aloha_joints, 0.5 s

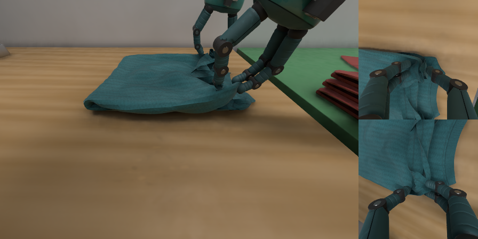R joints 64 55 -38 132 71 -89 157, 396 -91 65, 14 33 -93, 24 -92 -29, 30, tips 0 -24 145, 12 22 146, -12 23 147. L joints 113 4 -77 34 -99 89 -36, 596 -86 64, 12 14 -98, 2 -99 -14, 30, tips 0 24 146, 12 -23 146, -12 -24 147. Torso joints 421. Base. Head 0 42. Camera 185 0 160, 74 0 -67, 0 -100 0
[1.978, 0.071, -1.348, 0.588, -1.731, 1.548, -0.628, 0.24, 0.000, 0.024, 0.146, 0.012, -0.023, 0.146, -0.012, -0.024, 0.147, 1.117, 0.955, -0.667, 2.310, 1.237, -1.559, 2.733, 0.24, 0.000, -0.024, 0.145, 0.012, 0.022, 0.146, -0.012, 0.023, 0.147, 0.421, 0.000, 0.000, 0.000, 0.002, 0.732]

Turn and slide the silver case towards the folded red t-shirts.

[1.994, 0.145, -1.325, 0.705, -1.716, 1.557, -0.589, 0.24, 0.000, 0.024, 0.146, 0.012, -0.023, 0.146, -0.012, -0.024, 0.147, 1.182, 0.946, -0.651, 2.308, 1.293, -1.617, 2.775, 0.24, 0.000, -0.025, 0.145, 0.012, 0.022, 0.146, -0.012, 0.022, 0.147, 0.421, 0.000, 0.000, 0.000, 0.001, 0.732]
